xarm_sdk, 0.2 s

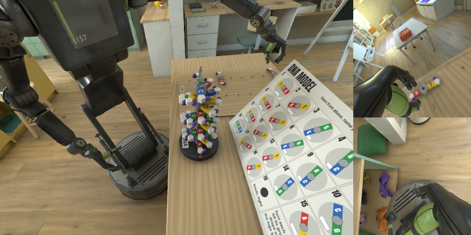R 120 -143 546, 10 87 -48, 43 -47 -77, 96, tips 15 -12 123, 21 106 124, 4 106 125, -13 107 122, -28 104 102. L 475 668 891, 7 -6 -100, -69 -73 -1, 29, tips 15 -25 124, 24 -69 125, 6 -69 126, -10 -40 66, -22 -39 59. Base. Camera 713 -194 1307, -54 45 -71, 69 71 -8
right.set_servo_cartesian([120.4, -143.2, 545.6, -122.0, -24.9, 8.1])
right.set_gripper_position(850)
right.move_thumb(15.0, -12.1, 123.1)
right.move_index(21.1, 105.7, 124.2)
right.move_middle(4.0, 106.3, 125.3)
right.move_ring(-12.5, 106.7, 121.6)
right.move_little(-28.1, 104.4, 102.2)
left.set_servo_cartesian([474.5, 667.5, 890.5, -179.7, -4.9, -43.5])
left.set_gripper_position(259)
left.move_thumb(14.7, -24.5, 124.1)
left.move_index(23.6, -68.8, 125.5)
left.move_middle(6.1, -68.9, 125.6)
left.move_ring(-10.1, -40.2, 65.9)
left.move_little(-21.8, -39.1, 59.2)
base.move(0.0, 0.0, 0.0)

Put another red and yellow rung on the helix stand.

right.set_servo_cartesian([120.3, -143.3, 545.5, -122.0, -24.9, 8.1])
left.set_servo_cartesian([477.3, 692.7, 872.1, -179.4, -4.9, -43.4])
left.set_gripper_position(261)
left.move_thumb(14.9, -24.9, 124.1)
left.move_index(23.6, -68.8, 125.4)
left.move_middle(6.0, -68.8, 125.7)
left.move_ring(-10.1, -40.2, 66.0)
left.move_little(-21.5, -39.1, 59.2)
base.move(0.1, -0.1, 0.0)
